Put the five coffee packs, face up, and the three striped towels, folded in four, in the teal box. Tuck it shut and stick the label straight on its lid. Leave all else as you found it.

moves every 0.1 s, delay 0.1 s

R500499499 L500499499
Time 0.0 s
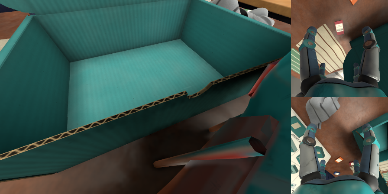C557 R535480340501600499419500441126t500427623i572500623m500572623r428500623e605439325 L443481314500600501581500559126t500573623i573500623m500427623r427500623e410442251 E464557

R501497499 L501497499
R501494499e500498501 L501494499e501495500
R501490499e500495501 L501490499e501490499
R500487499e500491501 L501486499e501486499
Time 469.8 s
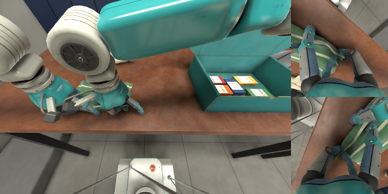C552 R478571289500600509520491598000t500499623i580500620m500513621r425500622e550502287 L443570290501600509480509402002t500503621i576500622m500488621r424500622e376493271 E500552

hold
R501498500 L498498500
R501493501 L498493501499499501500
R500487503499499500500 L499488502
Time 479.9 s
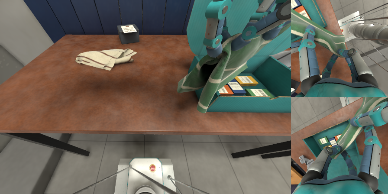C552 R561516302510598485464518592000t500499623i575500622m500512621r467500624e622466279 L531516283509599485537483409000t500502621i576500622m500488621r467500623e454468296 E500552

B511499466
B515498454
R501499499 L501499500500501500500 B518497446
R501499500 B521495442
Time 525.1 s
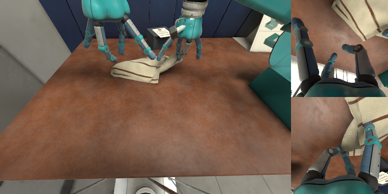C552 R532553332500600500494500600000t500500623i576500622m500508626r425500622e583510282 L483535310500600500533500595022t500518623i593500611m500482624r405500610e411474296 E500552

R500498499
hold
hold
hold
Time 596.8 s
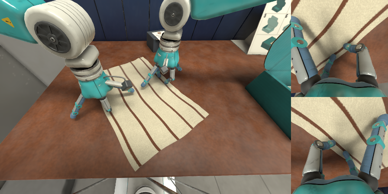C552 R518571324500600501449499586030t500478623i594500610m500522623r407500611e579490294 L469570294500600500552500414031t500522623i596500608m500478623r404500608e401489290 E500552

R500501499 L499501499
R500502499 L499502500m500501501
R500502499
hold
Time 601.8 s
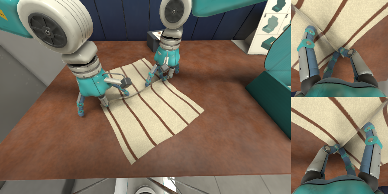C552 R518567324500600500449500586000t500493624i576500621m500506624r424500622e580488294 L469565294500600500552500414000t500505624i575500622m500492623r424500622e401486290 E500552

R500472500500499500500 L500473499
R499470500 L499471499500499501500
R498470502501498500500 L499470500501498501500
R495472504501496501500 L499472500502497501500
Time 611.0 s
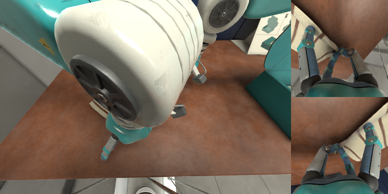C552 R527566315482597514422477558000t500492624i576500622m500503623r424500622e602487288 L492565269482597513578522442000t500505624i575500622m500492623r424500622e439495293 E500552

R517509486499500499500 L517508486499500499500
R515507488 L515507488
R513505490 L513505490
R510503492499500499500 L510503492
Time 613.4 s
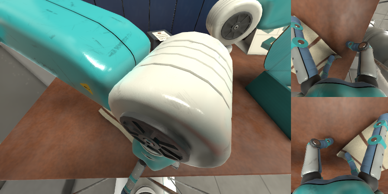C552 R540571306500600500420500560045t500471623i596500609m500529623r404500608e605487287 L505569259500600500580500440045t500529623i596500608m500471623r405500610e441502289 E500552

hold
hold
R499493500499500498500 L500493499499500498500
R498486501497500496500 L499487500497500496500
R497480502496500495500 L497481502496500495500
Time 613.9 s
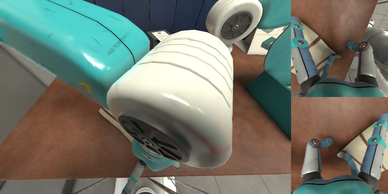C552 R540569306502600499420502560045t500471623i596500609m500529623r404500608e603485288 L505567259502600499580498440045t500529623i596500608m500471623r405500610e439501290 E500552

R496477502496501495500 L495477503496500495500
R496475501498503496500 L491475506498503496500
R496475499500507498500 L486476510499507498500
R497479499501512500500e501488502 L481479514501512500500
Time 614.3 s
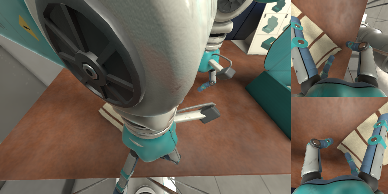C552 R539559306508600494422510562045t500471623i596500609m500529623r404500608e601480291 L502558261508600494578490438045t500529623i596500608m500471623r405500610e431495293 E500552

R497484498502515501500 L478484517502515501500
R497488498502516500500 L478488518502517501500
R497490498502517500500 L479490518502517501500
R497491498502517501500 L480492518501517501500
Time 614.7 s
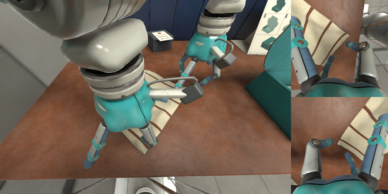C552 R537553306506600495439508579045t500471623i596500609m500529623r404500608e601477291 L493551269506600495561493421045t500529623i596500608m500471623r405500610e421486296 E500552

R498493498502517501500 L482493518501517500500
R497496497502517501500 L485496519502517500500
R496498496501517501500 L488498520502517501500
R495498495501517501500 L490498520501517501500
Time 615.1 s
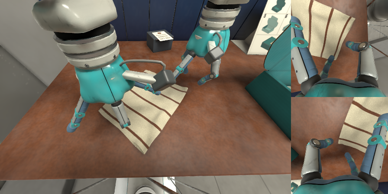C552 R536551305504600497462505592045t500471623i596500609m500529623r404500608e602478290 L485550278504600497538495408045t500529623i596500608m500471623r405500610e414479296 E500552

R494498493502517501500 L492498521501517501500
R493499490502517501500 L492499521502517501500
R493499489501517501500 L492499521502517501500
R493499488501517501500 L493499520501517501500
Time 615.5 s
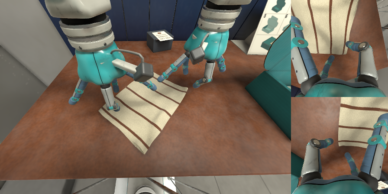C552 R533551302502600498487502599045t500471623i596500609m500529623r404500608e602480290 L482549288502600498513498401045t500529623i596500608m500471623r405500610e411475296 E500552

R493499488501517501500 L494499520501518501500
R492499487501517501500e496503501 L495498519501518501500
R492499487501518501500 L496498517501517500500
R491499488501518500500 L498499516501517500500
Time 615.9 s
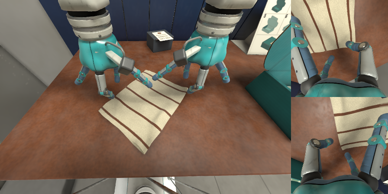C552 R530551297500600499514501599045t500471623i596500609m500529623r404500608e600482290 L479549296500600499486499401045t500529623i596500608m500471623r405500610e410473296 E500552

R491499490500517500500 L500499515500517500500
R491500490500517500500 L502500513500517500500
R491502490500517500500 L503502513500517500500
R490504491500517500500 L505504512500518500500
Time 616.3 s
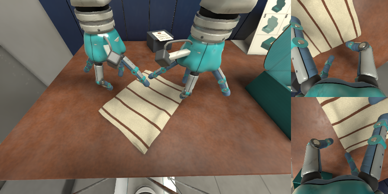C552 R526551293500600500540500592045t500471623i596500609m500529623r404500608e597486291 L479550303500600500461500408045t500529623i596500608m500471623r405500610e412472297 E500552

R489506491500517500500 L507505510500518500500
R489506491500517500500 L509506509500517500500
R490506491501517500500 L510506509500516500500
R491506492500515500500 L510506507500515499500
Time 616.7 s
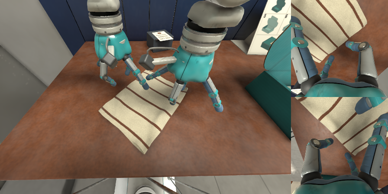C552 R521554289500600499562500578045t500471623i596500609m500529623r404500608e592492290 L483553308499600499438499422045t500529623i596500608m500471623r405500610e417474298 E500552

R492506494500512500500 L508505505500513499500
R493504496500510500500 L506504503501510500500
R496502496500507500500 L505502502501507500500
R498500497 L504500501
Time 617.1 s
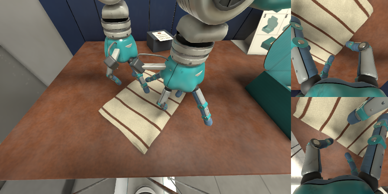C552 R518557287501600499575500566045t500471623i596500609m500529623r404500608e590495290 L486556311500600500425500434045t500529623i596500608m500471623r405500610e420475298 E500552

L501499500
hold
R500499500
R500500500 L500500499
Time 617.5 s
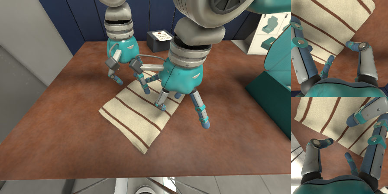C552 R517557286500600499576500565045t500471623i596500609m500529623r404500608e589495290 L487556311500600500424500435045t500529623i596500608m500471623r405500610e420475298 E500552

R499506500 L500507499
R497513501 L501514498
R496517501 L501516498
R496517501e496507498 L500517498
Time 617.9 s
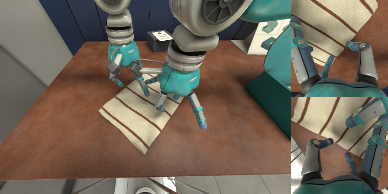C552 R516561287500600499576500565045t500471623i596500609m500529623r404500608e588498289 L487560311500600500424500435045t500529623i596500608m500471623r405500610e421479297 E500552

R497516502e496506498 L500517499
R497515502e496507498 L501516498
R498509500 L501509498
R499502499 L500502499
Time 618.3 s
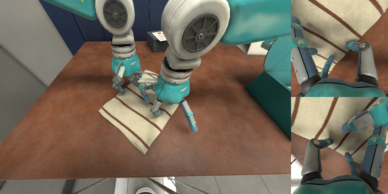C552 R515569288501600499576500565045t500471623i596500609m500529623r404500608e586501288 L487568310500600500424500435045t500529623i596500608m500471623r405500610e423483297 E500552

hold
hold
hold
R500500499 L500500499
R500501499 L500501499
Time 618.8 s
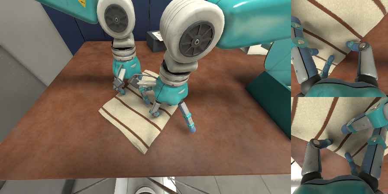C552 R515569288501600499576500565045t500471623i596500609m500529623r404500608e586501288 L487568310500600500424500435045t500529623i596500608m500471623r405500610e423483297 E500552

R500501500 L500501499
R500501500 L500502499
R500502499 L500502499
R500502499 L500502499
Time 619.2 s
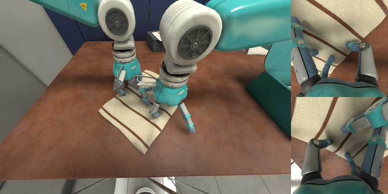C552 R515570288501600499576500565045t500471623i596500609m500529623r404500608e586501288 L487569310500600500424500435045t500529623i596500608m500471623r405500610e423484297 E500552

R500501500 L500501499
R500501500 L500502499
R500502499
R500502499
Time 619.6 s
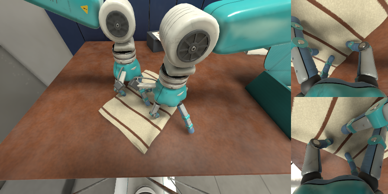C552 R515571288500600500576500565045t500471623i596500609m500530623r404500608e586502288 L487570311500600500424500435045t500530623i596500608m500471623r405500610e423484297 E500552

hold
Rm500499501 L500502499m500499500
Rt500502500m500497500r500500501 Lt500499500
Rt500506499i499500501m500491498r503500503
Rt500508498i495500504m500488497r505500504
R501502500500501500500i493500506m500492498r507500506
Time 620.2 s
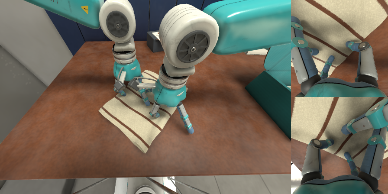C552 R515571288500600499576500565034t500476622i594500611m500523621r407500611e586502288 L487570311500600500424500435045t500529623i596500608m500471623r405500610e423484297 E500552

Rt500503500m500497500r505500504
Rm500499500r501500501 Lt500496500m500502501r499500499
Rt500506499i499500501m500492498 Lt500495500m500504501
R501501499t500512495i499500501m500484493r501500500 Lt500495500
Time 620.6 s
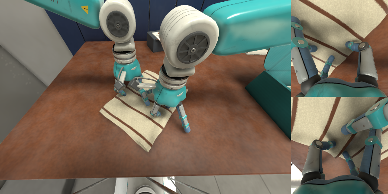C552 R515571288500600499577500564025t500480621i589500615m500519621r411500615e586502288 L487570311500600500424500435042t500527623i596500608m500472623r406500610e423484297 E500552

Rt500512495i498500501m500483492r502500502 Lt500495500m500505500r498500498
R500501499t500509496i497500502m500487494r503500502 Lt500495500m500505500
Rt500506498r506500504 Lt500495500m500505500
R500501500i495500503r505500503 L499501499t500495500m500505500
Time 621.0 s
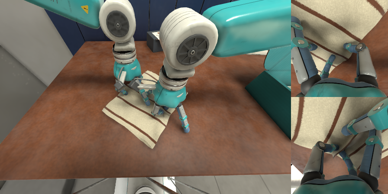C552 R515572288500600500577500564002t500490618i587500616m500506615r414500617e586503287 L487570311500600500424500435031t500521623i596500608m500477623r406500610e423484297 E500552

Rt500506498m500494497 Lt500495500m500505500
Rt500507498m500492497r502500501 L499502499t500495500m500505500
Rt500508498i495500503m500491497r503500501 Lt500495500m500505500
Rt500509497m500490496 Lt500496500m500505500
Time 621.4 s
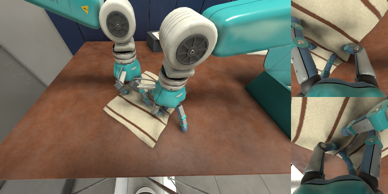C552 R515572288500600500577500564002t500491619i583500618m500506617r419500620e586502288 L487570311500600500424500435020t500515623i596500608m500482623r406500610e423484297 E500552

R502503500500500500500t500510496m500488495r503500502 Lt500496500m500505500
R502503500t500511495m500488494r504500502 Lt500496500m500505500
R502502500m500487493 Lt500496500m500505500
Rr501500500 Lt500496500m500505500
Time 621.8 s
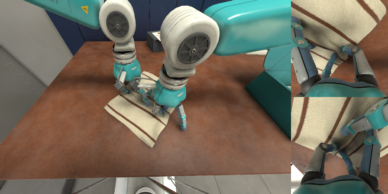C552 R515571288499600500576501565001t500492620i581500620m500506619r423500622e586502288 L487570311500600500424500435011t500510623i596500608m500486623r406500610e423484297 E500552

R501502499r501500500 Lt500496500m500505500
Lt500496500m500505500
Lt500501500m500505500
R501501500 L499501500t500499499m500502499
Lt500493496i499500501m500510494r499500499
R501502499 L499502499t500486493i496500503m500517489r502500501
